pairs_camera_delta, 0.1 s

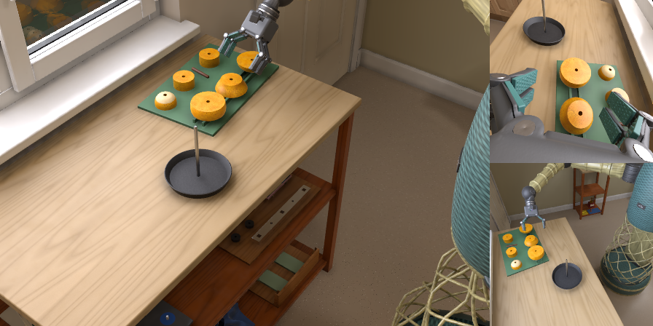R -18 -280 1873, -51 86 9, -70 -48 53, 112. Camera 1195, 0 -74 -67

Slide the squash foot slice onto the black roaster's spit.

position x=+17 y=-28 z=+47 rotation rx=+0.2 ry=+0.1 rz=+0.0
